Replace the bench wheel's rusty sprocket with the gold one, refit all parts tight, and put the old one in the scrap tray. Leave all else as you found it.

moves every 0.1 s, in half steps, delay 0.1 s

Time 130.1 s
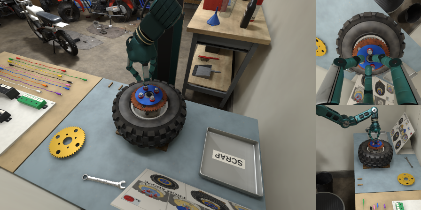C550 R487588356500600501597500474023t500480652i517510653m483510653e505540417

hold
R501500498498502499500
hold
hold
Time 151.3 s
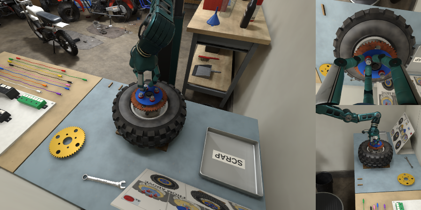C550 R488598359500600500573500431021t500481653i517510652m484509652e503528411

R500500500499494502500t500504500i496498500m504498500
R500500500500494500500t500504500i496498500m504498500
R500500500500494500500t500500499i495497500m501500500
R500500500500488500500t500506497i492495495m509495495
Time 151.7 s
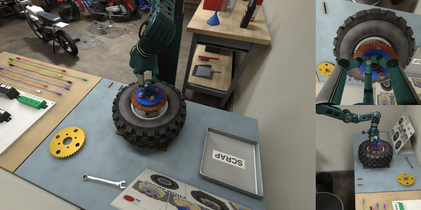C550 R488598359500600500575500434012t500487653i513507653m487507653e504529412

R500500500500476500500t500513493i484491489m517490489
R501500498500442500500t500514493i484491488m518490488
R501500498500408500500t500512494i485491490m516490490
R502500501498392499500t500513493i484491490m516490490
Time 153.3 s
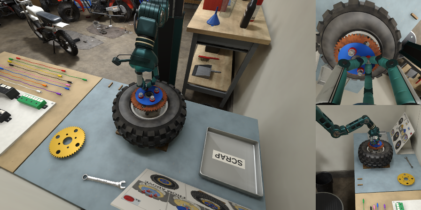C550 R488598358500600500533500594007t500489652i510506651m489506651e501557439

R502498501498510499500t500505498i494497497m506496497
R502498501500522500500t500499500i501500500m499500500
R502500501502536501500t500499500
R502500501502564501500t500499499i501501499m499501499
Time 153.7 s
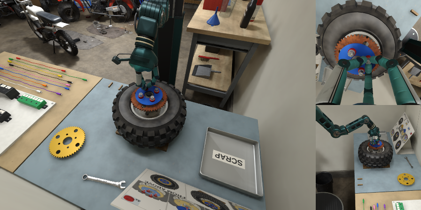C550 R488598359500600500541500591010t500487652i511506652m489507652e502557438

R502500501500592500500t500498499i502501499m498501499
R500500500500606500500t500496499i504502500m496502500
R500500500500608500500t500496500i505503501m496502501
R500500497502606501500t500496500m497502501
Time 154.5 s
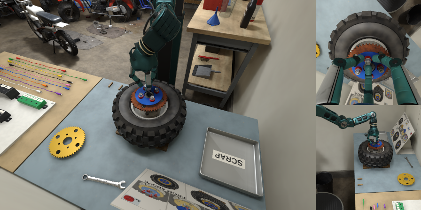C550 R488598359501600500595499470023t500480652i517510652m483510652e506540420

R499498502502550501500
R500498500500528500500
R500498500500514500500
hold
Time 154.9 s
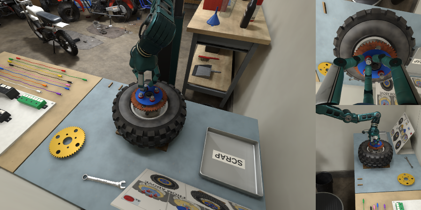C550 R488598359500600500574500433023t500480653i517510652m483510652e504529412

hold
hold
R500500500500498497500t500505500i496498500m504498500
R500502500500496497500
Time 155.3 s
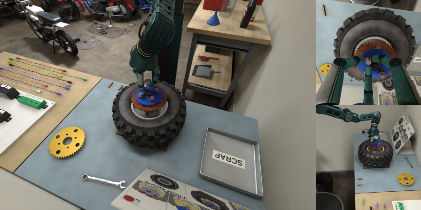C550 R488598359500600500572500431023t500480653i517510652m483510652e504528411

R500502500500496500500t500505500m504498500
R500500500500496500500t500505500i496498500m504498500
R500500500500494500500t500505500i496498500m504498500
R500500500500494500500t500501500i496498500m501500500
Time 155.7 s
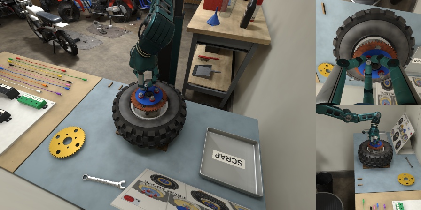C550 R488598359501600500574500433013t500486653i513508652m487507653e503529412

R502500501500488500500t500504498i495497498m505497497
R500500500500474500500t500512494i487492492m515492491
R501502498500440500500t500519489i479488485m523487484
R501500498500408500500t500519488i477487483m524486483
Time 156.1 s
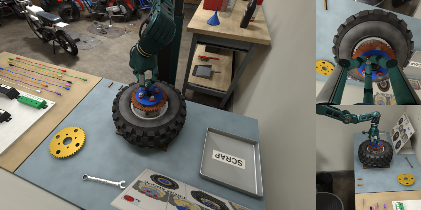C550 R488598359501600500582500442009t500488653i511507652m488507652e504532414

R502500501497394500500t500519489i478488484m522487484
R502500501497392500500
R502498501499390502500t500518490i479488485
R502500501500390500500
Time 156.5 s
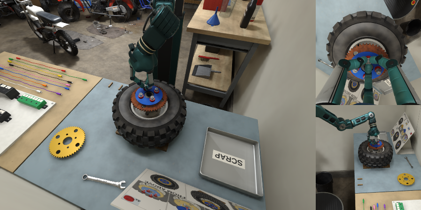C550 R488598359501600500599499513007t500489652i510506651m489506652e506547426

R502500501498390499500
R502498501498396499500
R502498501498420499500
R502500501498448499500
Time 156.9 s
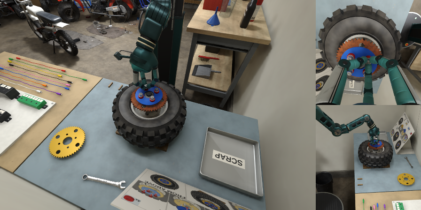C550 R488598358500600501558499582007t500488652i510506651m490506652e503556437

R502500501498472499500
R502498501498486499500
hold
hold
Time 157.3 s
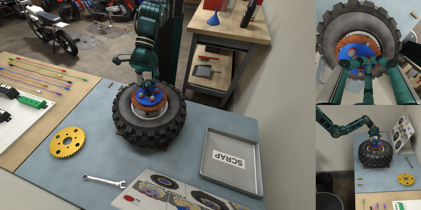C550 R488598358500600500534500594007t500488652i510506651m490506651e501557439

R502498501500504500500t500514492i484491489m517490489
R502498501500510500500t500505498i494497497m506496497
R502498501500520500500t500499500i501500500m499500500
R500498500501536498500t500499500m499501500
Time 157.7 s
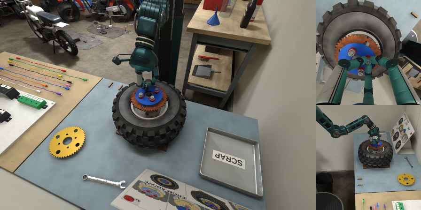C550 R488598358500600500537500593008t500488652i511506652m489506652e501557439

R500500500501566498500t500499500i501501500m499501500
R502500501502592501500t500498499i502501499m498501499
R502500501502604501500t500495500i505503500m496503500
R501500498500606500500t500495499m495503500
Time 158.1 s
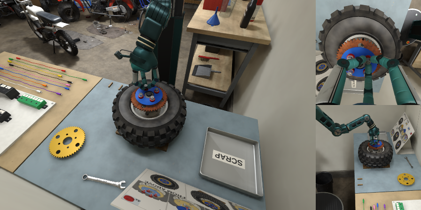C550 R488598359501600500575499566013t500484653i513507652m487507652e504554435

R500500497500606500500t500496500i503502501
R498500499502608501500t500498500
R498498499502608501500
R498498499502600501500
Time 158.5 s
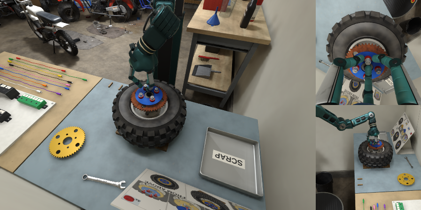C550 R488598359501600500599499490024t500480652i517510652m483510652e506544423

R500498500502576501500
R500498500500550500500
R500500500500528500500
R499500502500514500500
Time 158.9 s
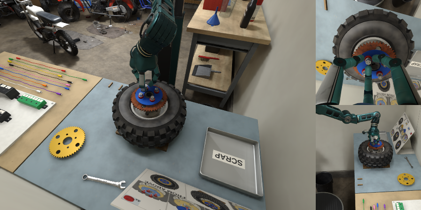C550 R488598358500600500577500436024t500479652i517510652m482510652e504530413

hold
R500500500
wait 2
Rt500505500i496498500m503498500
R500500500500496500500
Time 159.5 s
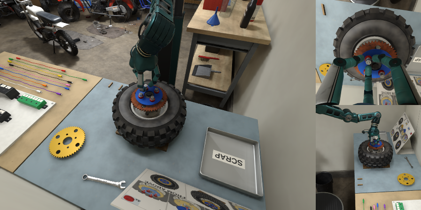C550 R488598359500600500573500431024t500479652i517510652m482510652e503528411

Rt500505500i496498500m503498500
R502500501500496500500t500505500i496498500m504498500
R502500501500494500500t500505500i496498500
R500500500500494500500t500505500i496497500m504498500
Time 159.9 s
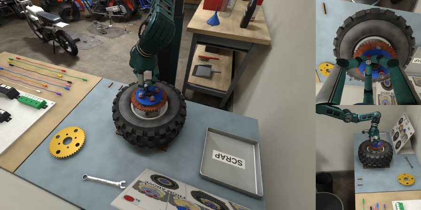C550 R488598359500600500574500433014t500486653i513507652m486508652e504529412

R500500500500488500500t500503498i496498498m503498498
R501500498500474500500t500510494i487492492m512493493
R501502498500440500500t500517490i479488485m520488486
R501500498498408499500t500519489i477487483m522487484
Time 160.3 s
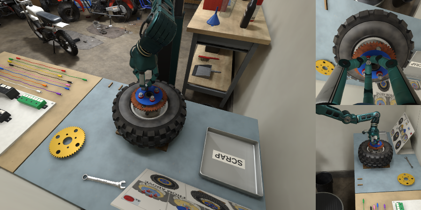C550 R488598359500600500582500442010t500488652i511506652m488507652e504532414

R501498498498394499500t500517491i480488486m518489488
R501498498500390500500t500518489i478487484m520488486
R501500498499390502500i478487485
R502500501497392500500
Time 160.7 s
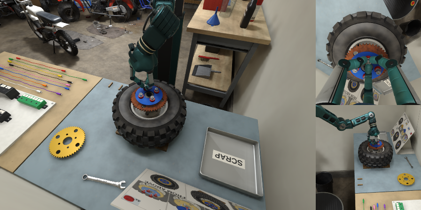C550 R488598359501600501599499514007t500488652i510506651m489506651e506547426

R502498501498390499500t500518490
R502498501498396499500
R502498501498422499500
R502498501498448499500
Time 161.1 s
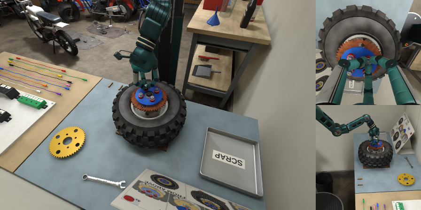C550 R488598359500600501558499582007t500488652i510506652m489506651e503556437

R502498501498470499500
R502498501498486499500t500516491i481488487m518489489
Rt500518490i479487485m520488487
Rt500516491i481489487m517490489
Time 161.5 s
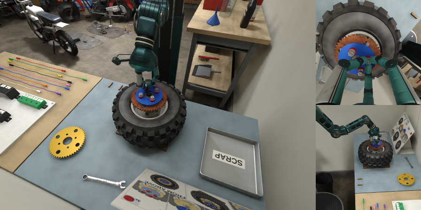C550 R488598359500600500534500594007t500488652i510506652m489506651e501557439

R502500501500500500500t500514493i484490489m514491491
Rt500516491i482489487m517490489
Rt500513493i485491490m514492491
R502498501500504500500t500504498i495497497m505497498
R502498501500510500500t500499500i501500500m499500500
R502498501500520500500t500499500m499501500
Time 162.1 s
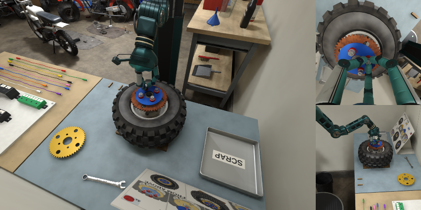C550 R488598359500600500536500593009t500487652i511506652m489507652e501557439

R500500500500536500500t500499500i501501500m498501500
R500500500501566498500t500499500i502501500m498501500
R502500501503592500500t500495499i505503500m496502500
R500500500502604501500t500494499
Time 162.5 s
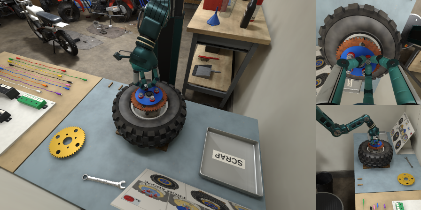C550 R488598359501600500568499573014t500484653i513507652m486508652e503556437

R501500498500608503500
R501500498502606501500t500498501m498501501
R500498497500606500500t500500501
R500498497500606500500
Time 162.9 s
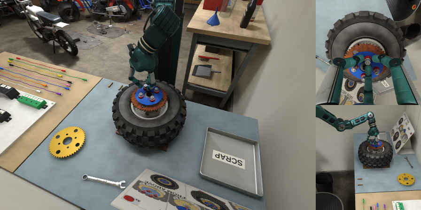C550 R488598359501600500600499501023t500479652i517510652m483510652e506547426

R498498499502602501500
R497498500502578501500
R499498502500550500500
R502500501500528500500
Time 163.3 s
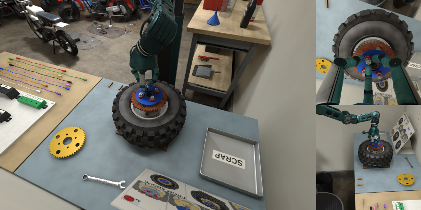C550 R488598359500600500579500439023t500480653i517510652m483510652e504532414

R500500500501514498500
R500500500
hold
R500500500500500500500
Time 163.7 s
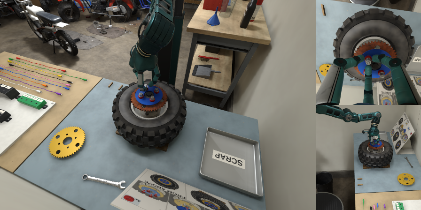C550 R488598359501600500573500431023t500480653i517510652m483510652e503528411

hold
Rt500503500i498499500m502499500
R500500500500498500500t500505500i496498500m504498500
R500500500500496500500t500505500m504498500
R500500500500496500500t500505500i496498500m504497500
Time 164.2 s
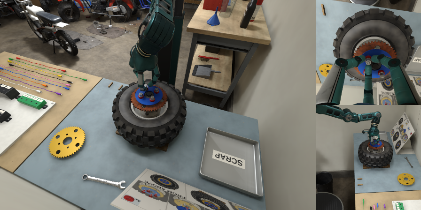C550 R488598359500600500573500432017t500483653i515508652m485509653e503528411

R500500500500496500500t500505500i496498500m504497500
R500500500500494500500t500506500i496498500m505497500
R500500500500494500500t500504498i496498498m504497498
R500500500500488500500t500510494i487493492m513492492
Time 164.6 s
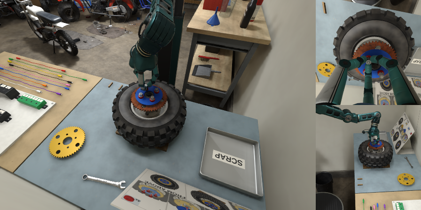C550 R488598359500600500576500435011t500487654i512507653m488507654e504529412

R501502498500474500500t500517489i479488485m522488484
R501500498500440500500t500519489i477487484m524486483
R503498500498408499500m522487484
R502498501497394500500
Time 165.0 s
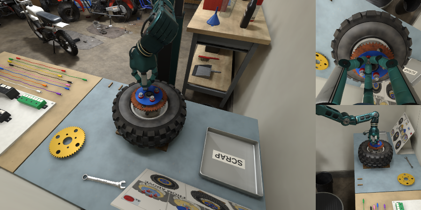C550 R488598359501600501593499463007t500488652i510506651m490506652e505535416

R502498501499390502500i479488485
R502498501499390502500
R502500501498390499500
R502500501498390499500
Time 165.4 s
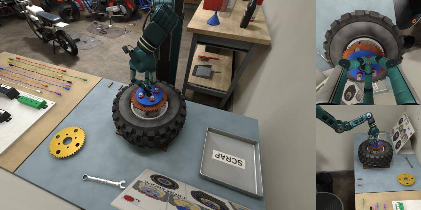C550 R488598359500600501590499543007t500488652i510506651m490506652e506550430

R502498501498396499500
R502498501498420499500
R502498501497448500500
R502498501498472499500
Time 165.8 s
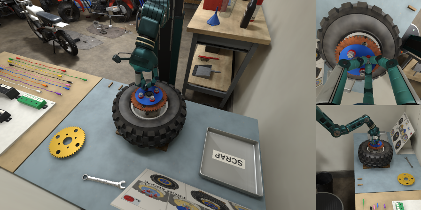C550 R488598358500600501543500590007t500488652i510506651m490506652e502556438

R502498501498486499500
hold
hold
R502498501501504498500t500514492i484490489m517490489
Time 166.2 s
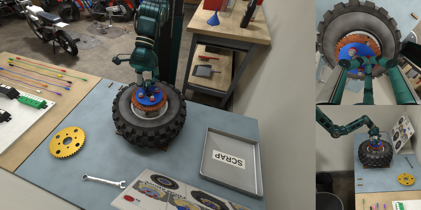C550 R488598358500600499534501594007t500488652i510506651m490506652e501557439

R502498501501510498500t500505498i494497497m506497497
R502498501500520500500t500499500i501500500m499500500
R502498501500536500500t500499500m499501500
R502500501500566500500t500499500i501501500m499501500
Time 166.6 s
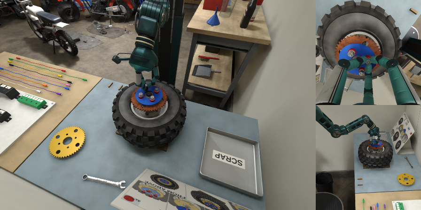C550 R488598359500600500545500590011t500486653i512507652m488507652e502557438

R500500500502592501500t500498499i502501499m498501499
R500500500502604501500t500495499i505503500m496502500
R501500498500606500500t500495499m495503500
R501500498500606500500i503502501
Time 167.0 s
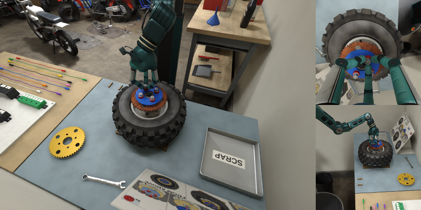C550 R488598359501600500592499540018t500482652i515509651m485508652e505552432

R498498499502606501500
R498498499502608501500
R498500499500602500500
R498498499500578500500
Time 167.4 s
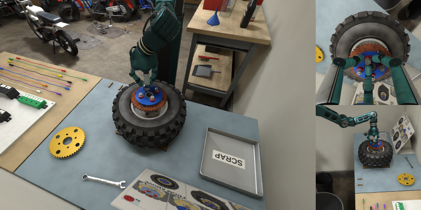C550 R488598359500600500592500461024t500480652i517510652m482510652e506540420

R500498500502550501500
R500498500500528500500
R502500501501514498500
R502500501
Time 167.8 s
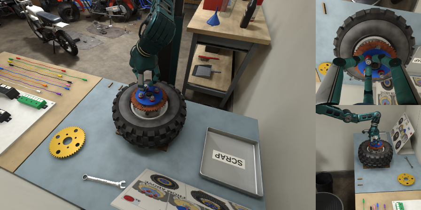C550 R488598359500600500573500432024t500480652i517510652m482510652e504529412

hold
hold
R498500499500498500500t500504500i496498500m504498500
R498500499500496500500
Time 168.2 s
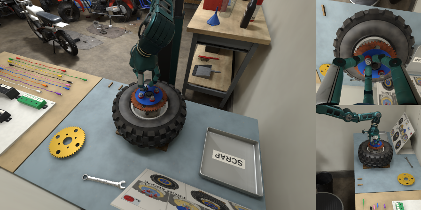C550 R488598359500600501573500431024t500480652i517510652m482510652e503527411

R500500500500496500500i496498500
R500500500500496500500t500504500i496498500m504498500
R500500500500494500500i496498500m504498500
R500500500497494500500t500504500i496497500m504498500
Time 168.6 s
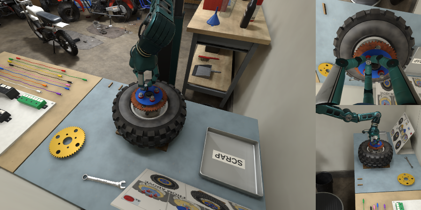C550 R488598359500600501575500434013t500485652i513507653m487508652e504528411

R500500500497488500500t500500501i499499499m501500500
R500500500500474500500t500506497i490494494m509495495
R500502500500440500500t500514492i481489487m518490488
R500502500500408500500t500518489i476486483m523486483
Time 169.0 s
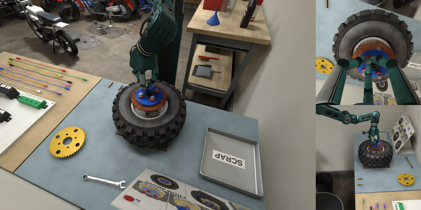C550 R488598358500600500585499447010t500486652i511506652m489506652e504532414

R500500500500394500500m521488485
R500500500500392500500
R500500500499392502500
R499500502499390502500
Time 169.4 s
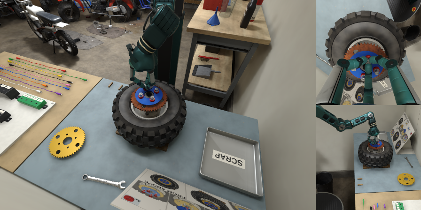C550 R488598358501600501597499524007t500488651i510506652m490506651e506547426

R499500502498390499500
R499500502498396499500
R500498500499422502500
R500498500499450502500
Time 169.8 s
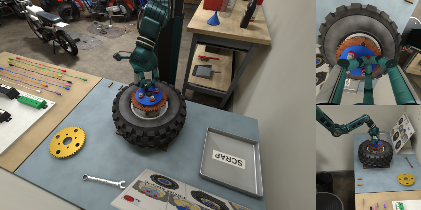C550 R488598359500600500551500586007t500488651i510506652m490506651e503556437

R500500500498472499500t500514492i481488487m518490488
R500500500500486497500t500511494i485491490m514492491
R500498500500494500500i484490490
Ri484490490
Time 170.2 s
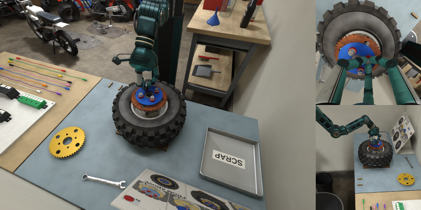C550 R488598359500600500534500594008t500488651i510506652m490506651e501557439

R500500500i485490490
hold
Rt500508496i488493493m511493494
R500498500501504498500t500503499i496497498m504498498
R500498500501510498500t500499500i501500500m499500500
R500500500500520500500
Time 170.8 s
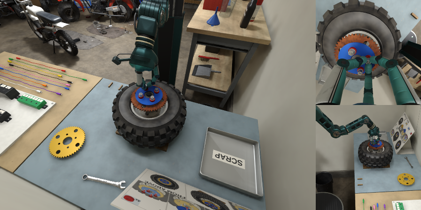C550 R488598359500600500534500594009t500487652i511506652m489506652e501557439

R500500500500536500500t500498500i501501500m499501500
R500500500500566500500t500498500i502501500m498501500
R502500501502592501500t500497500i503502500m497502500
R500500500502604501500
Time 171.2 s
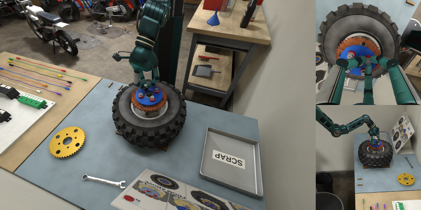C550 R488597359501600500561500579013t500485652i513507652m487507652e503556437

R501500498500606500500
R501500498500608500500t500499500i502501500m499501500
R500500497502608501500t500498500i502501500m498501500
R498498499502606501500i502501500
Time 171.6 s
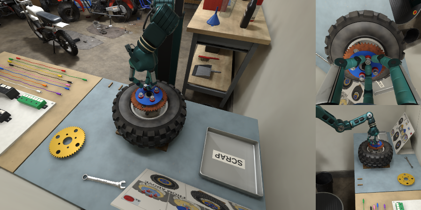C550 R488598359501600500599499510019t500482652i515509652m485509652e506547426

R500498500502600501500t500498500
R500500500500578500500t500499501
R497498500500550500500
R499500502500528500500
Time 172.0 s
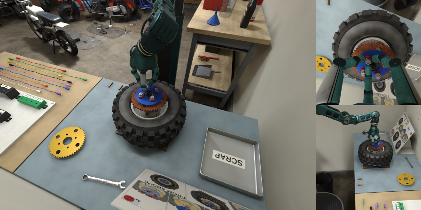C550 R488598359500600500581500442023t500480652i517510652m483510652e504533414

R500498500500514500500
hold
hold
R500502500501500498500
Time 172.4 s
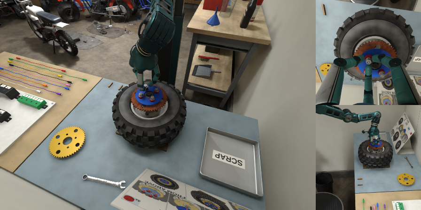C550 R488597359500600500572500431023t500480653i517510652m483510652e503528412

hold
hold
R500500500500498500500t500503500i498499500m501499500
R502498501499496502500t500505500i496498500m503498500
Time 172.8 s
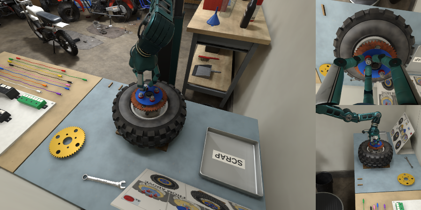C550 R488598359500600500572500431023t500480653i517510652m483510652e503528411

R502498501499496502500t500505500
R502500501500496500500t500505500i496498500m503498500
R500500500500494500500t500505500i496498500m503498500
R500502500500494500500t500505500i496498500m503498500
